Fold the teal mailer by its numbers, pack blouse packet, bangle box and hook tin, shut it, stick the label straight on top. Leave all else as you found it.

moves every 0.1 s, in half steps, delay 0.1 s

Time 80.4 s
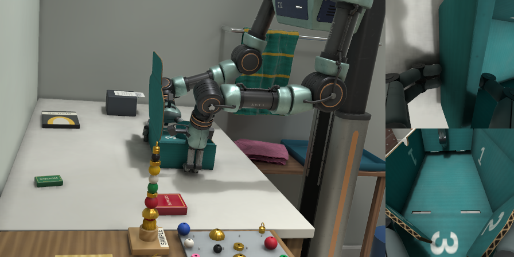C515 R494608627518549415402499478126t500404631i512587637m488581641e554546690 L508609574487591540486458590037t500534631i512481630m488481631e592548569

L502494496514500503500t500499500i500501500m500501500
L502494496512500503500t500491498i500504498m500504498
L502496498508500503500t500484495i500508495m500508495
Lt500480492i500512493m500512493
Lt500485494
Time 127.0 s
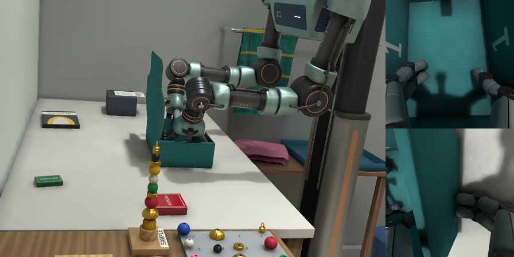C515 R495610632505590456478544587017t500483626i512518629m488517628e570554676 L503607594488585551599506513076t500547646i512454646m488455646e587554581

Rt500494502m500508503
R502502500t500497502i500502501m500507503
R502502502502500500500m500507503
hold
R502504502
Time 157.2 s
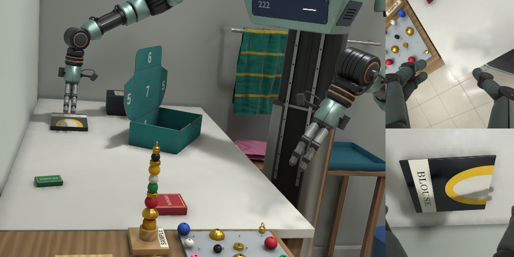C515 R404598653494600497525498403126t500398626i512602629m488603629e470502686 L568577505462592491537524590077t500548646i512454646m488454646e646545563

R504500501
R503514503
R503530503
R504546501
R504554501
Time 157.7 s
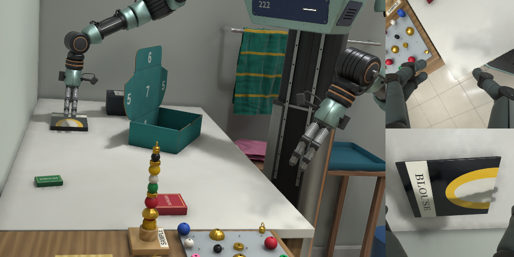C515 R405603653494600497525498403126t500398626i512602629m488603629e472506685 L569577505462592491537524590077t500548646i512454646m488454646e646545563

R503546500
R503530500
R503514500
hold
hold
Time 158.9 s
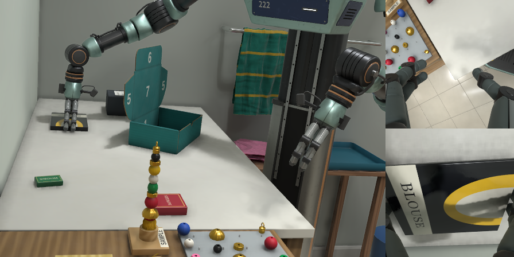C515 R405612653494600497525498403126t500404630i512595633m488595633e474516679 L569577505462592491537524590077t500548646i512454646m488454646e646545563

Rt500501500i500498501m500501500
Rt500504503i500493504m500497502
Rt500508505i500490505m500492504
Rt500512507i500490506m500489506
Ri500492505m500492505
Rt500513508i500491505m500490505
Rt500512507i500490505
hold
Ri500491505
R501496501
R503490500
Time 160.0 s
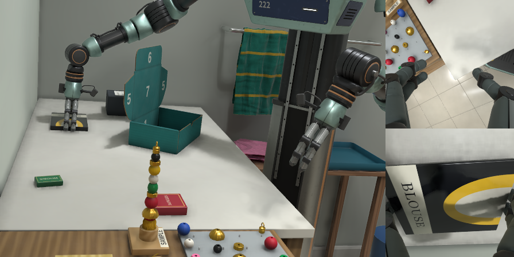C515 R405612653494600497525499403126t500407633i512591635m488590635e474516679 L569577505462592491537524590077t500548646i512454646m488454646e646545563

R501474501
R501454501
R503448500
R503452500
R503466500
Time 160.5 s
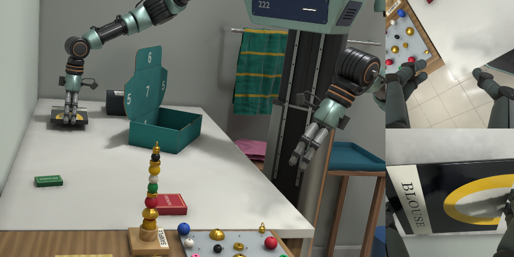C515 R405605653493600497525499403126t500407633i512591635m488590635e473508684 L568577505462592491537524590077t500548646i512454646m488454646e646545563

hold
hold
hold
hold
R506486480494500500500
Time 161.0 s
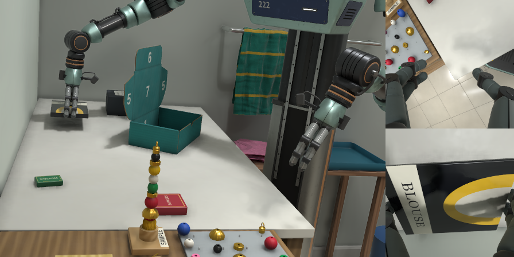C515 R405601653494600497525498403126t500407633i512591635m488590635e471504686 L568577505462592491537524590077t500548646i512454646m488454646e646545563

R508476455489498497500
R510464428483498497500
R513458411479498496500
R513452402476498496500
R511452404476498496500
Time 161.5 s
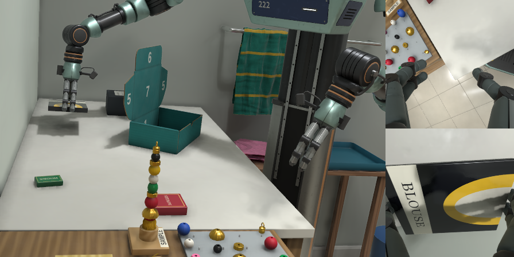C515 R407594636497599483526485405126t500407633i512591635m488590635e470502685 L568577505462592491537524590077t500548646i512454646m488454646e646545563

R513452402476500496500
R513454402476500496500
R514454404476498496500
R517454404476498496500
R524452408479500496500
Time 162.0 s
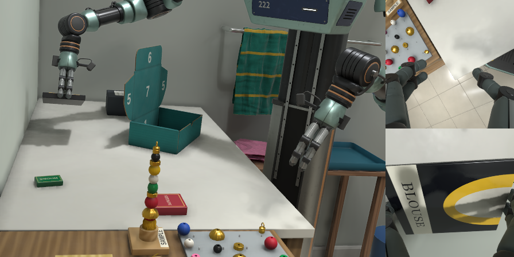C515 R409582610501593463526464410126t500407633i512591635m488590635e468505681 L568577505462592491537524590077t500548646i512454646m488454646e646545563

R535450411480500494500
R547450422483500494500
R559450429486500492500
R569450439490500493500
R575450445492500492500
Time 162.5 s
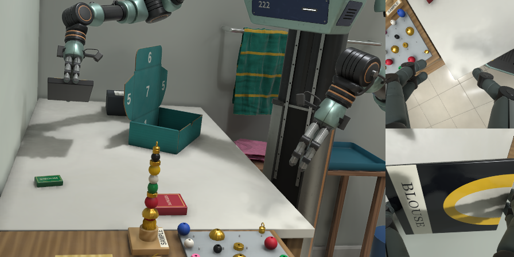C515 R423568587506586449522449417126t500407633i512591635m488590635e468508679 L569577505462592491537524590077t500548646i512454646m488454646e646545563

R579450449493500490500
R579452449493500490500
R579452449494502492500
R578452450494502492500
R585458458493500490500
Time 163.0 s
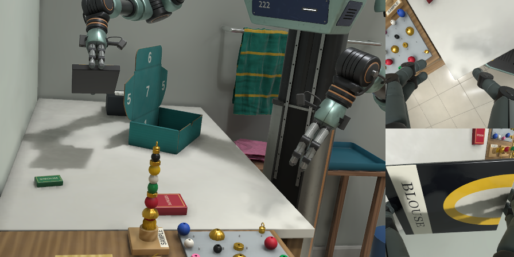C515 R441557574512582445517443419126t500407633i512591635m488590635e468508679 L569577505462592491537524590077t500548646i512454646m488454646e646545563

R592468467493498487500
R589486487494498486500
R586502504496498487500
R581514518497498486500
R578522527497496486500
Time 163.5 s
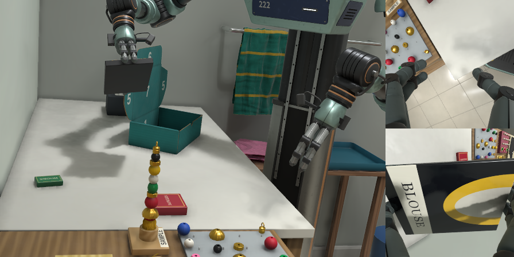C515 R466554570522578441511438422126t500407633i512591635m488590635e472510682 L569577505462592491537524590077t500548646i512454646m488454646e646545563

R576526531497496486500
R575530532500496486500
R571532534504498490500
R568536534510498496500
R554540531521500504500
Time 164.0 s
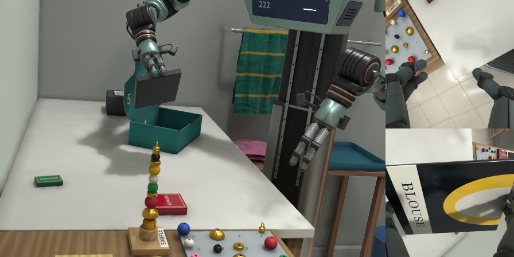C515 R483561578530576442507438422126t500407633i512591635m488590635e475506689 L569577505462592491537524590077t500548646i512454646m488454646e646545563

R540544525530502513500
R523542520534504520500
R510536513534504523500
R501534510535504524500t500511506i500492504m500490505
R499530510535506524500
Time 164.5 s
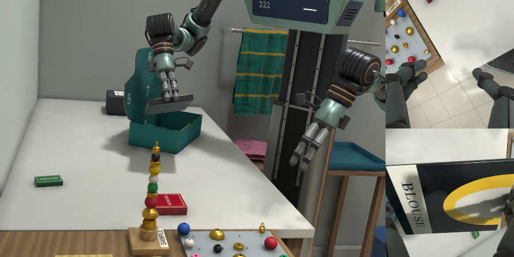C515 R490573583517592464511462408126t500407633i512591635m488590635e501532681 L569577505462592491537524590077t500548646i512454646m488454646e646545563

R497530508535506524500
R497530508534504523500
R497528508531504523500
R497524508528502520500
R497512506517500511500
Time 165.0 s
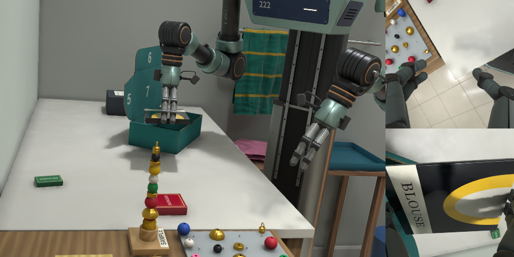C515 R489581586497600492511493401126t500407633i512591635m488590636e534547653 L569577505462592491537524590077t500548646i512454646m488454646e646545563

R497502503506500506500
R497500503
hold
B500500499
B498501492
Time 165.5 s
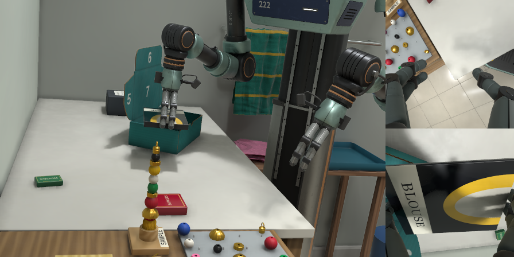C515 R488583587493600497511498401126t500407633i512591635m488590636e541547646 L569577505462592491537524590077t500548646i512454646m488454646e646545563

B495502478
B492504461
B489506446
B487507437
B485508431
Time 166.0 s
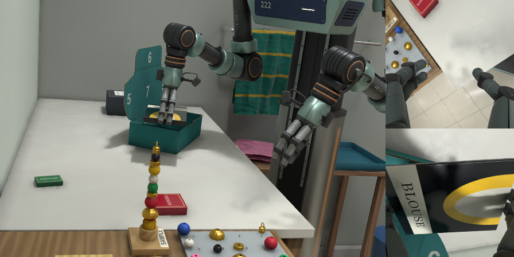C515 R489583603493600498496498400126t500407633i512591635m488590635e551547654 L557577511461592497550524583077t500548646i512454646m488454646e642545556

B485509428
B486508431
B487507436
B489506448
B492504461
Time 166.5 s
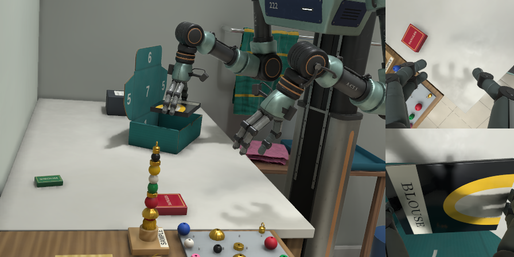C515 R497583629493600500472498404126t500407633i512591635m488590636e568547664 L540577523462592506568524569077t500548646i512454646m488454646e634545547

B496502477
hold
hold
hold
hold
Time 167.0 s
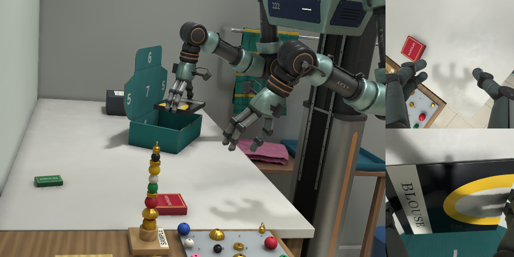C515 R498583633493600500469498405126t500407633i512591635m488590635e571547665 L537577525462592508571524566077t500548646i512454646m488454646e632545546

hold
R485506507
R466518511
R459536513
R466550511
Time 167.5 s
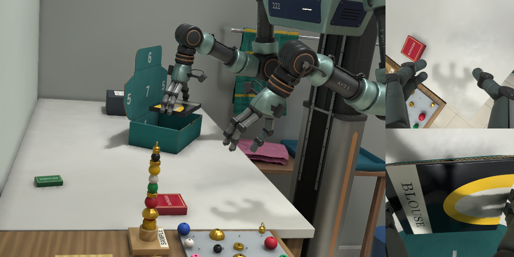C515 R493585634492600500469498405126t500407633i512591635m488590635e567548669 L538577525462592508571524566077t500548646i512454646m488454646e632545546

R485560507500498500500
R497562503
R504564501
R504560501
R502552501
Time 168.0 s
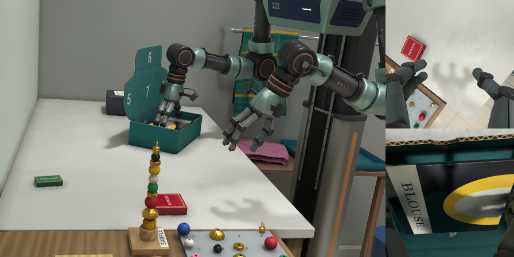C515 R490604635493600501469498405126t500407633i512591635m488590635e564548673 L538577525462592508571524566077t500548646i512454646m488454646e632545546

R502540501
R502526501
R502516501
R502508501
hold
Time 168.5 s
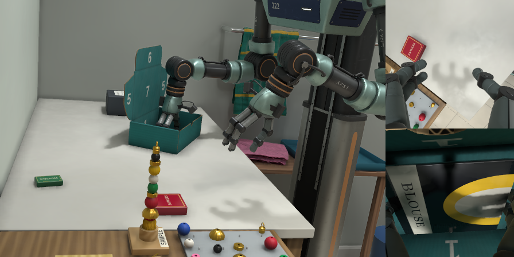C515 R490611635493600501469498405126t500407633i512591635m488590635e564548673 L537577525462592508571524566077t500548646i512454646m488454646e632545546

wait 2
R501500503t500508505i500494503m500492504
Rt500503502i500498501m500498502
Rt500499500i500501500m500501500
Rt500498498i500503499m500502499
Rt500497497i500504498m500503498
Rt500497497i500503498m500504498
hold
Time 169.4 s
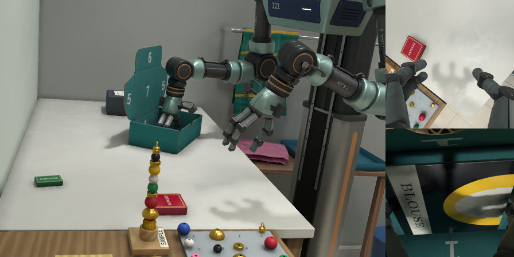C515 R490611635493600500469498405126t500403630i512595633m488595633e564548673 L537577525462592508571524566077t500548646i512454646m488454646e632545546

Rt500499500i500504498m500504498
Rm500502499
hold
Rt500500499m500501499
Rt500499499
hold
Rt500499499
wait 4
R500500500
hold
hold
hold
R501490503
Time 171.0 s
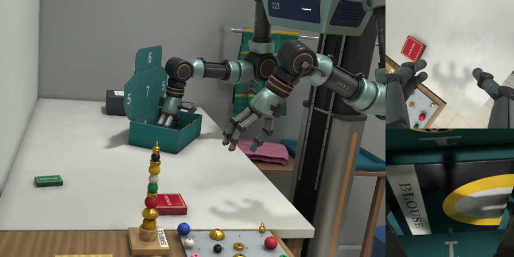C515 R490611635493600500469498405126t500401628i512599631m488598631e564548673 L537577525462592508571524566077t500548646i512454646m488454646e632545546

R501478503
R501448503
R502420501
R504400500i500501499
R509398499
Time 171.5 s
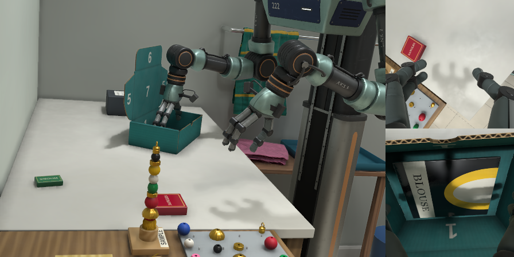C515 R490596635492600500469498405126t500401628i512599631m488598631e563548673 L537577525462592508571524566077t500548646i512454646m488454646e632545546

R525420494
R538452490
R529478491
R511494498
hold
